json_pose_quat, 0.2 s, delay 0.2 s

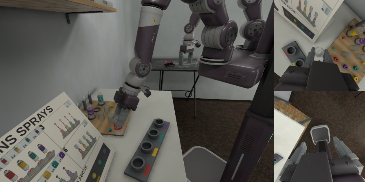R 349 -28 1019, 0 0 -100, 0 -100 0, 94. L 168 629 945, 11 42 -90, 97 -24 1, 31. Base. Camera -230 824 1284, 73 -53 -44, -60 -80 -3
{"right": {"position": [0.349, -0.028, 1.019], "rotation": [0.001, 1.000, 0.000, -0.001], "gripper": 0.094}, "left": {"position": [0.168, 0.629, 0.945], "rotation": [0.133, -0.766, -0.603, -0.176], "gripper": 0.031}, "base": [0.000, 0.000, 0.000]}

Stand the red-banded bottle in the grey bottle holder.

{"left": {"position": [0.065, 0.636, 0.940], "rotation": [0.156, -0.692, -0.687, -0.157], "gripper": 0.028}}
